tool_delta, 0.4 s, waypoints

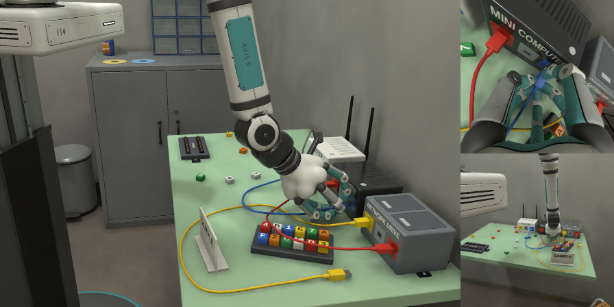R 225 438 757, 68 72 13, -5 23 -97, 11, tips 0 -14 146, 25 -9 145, 8 11 145, -7 10 145, -12 -5 145. Base. Camera 472, 0 39 92, 100 -1 0

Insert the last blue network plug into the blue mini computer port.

R504498502500503500489t500510494i489504495m492489492r507490493l511504493 B500500500
